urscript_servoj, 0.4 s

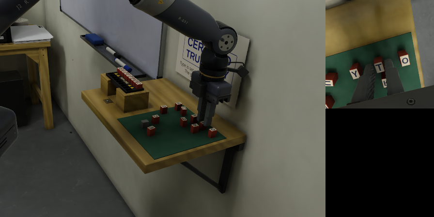R joints 66 64 53 0 63 -13, 301 -547 865, -1 1 -100, -80 -60 0, 18. Torso joints 528. Base. Camera -500 -464 1304, 88 3 -47, 9 -99 9
servoj([1.1548, 1.1155, 0.9327, -0.0056, 1.1002, -0.2271])
rq_move(212)
set_torso([0.528])
set_base([0.000, 0.000, 0.0000])

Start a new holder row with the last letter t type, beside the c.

servoj([1.1552, 1.1314, 0.9360, -0.0057, 1.0798, -0.2273])
set_base([0.000, 0.000, 0.0002])
